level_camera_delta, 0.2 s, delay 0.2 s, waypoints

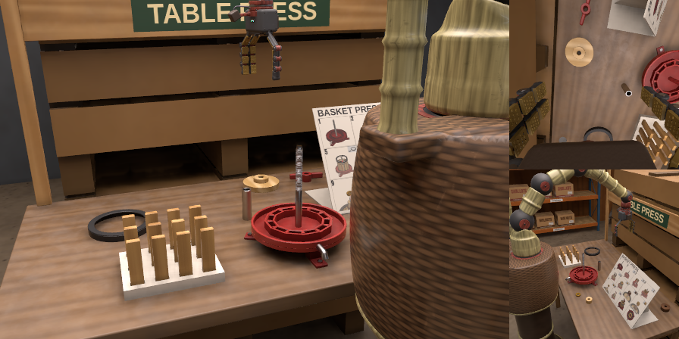R 17 176 1310, 0 100 1, 50 1 -86, 132. Base. Camera 526, -1 32 95, 100 2 0

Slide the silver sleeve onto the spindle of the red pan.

R490510460499499500500 B501500500
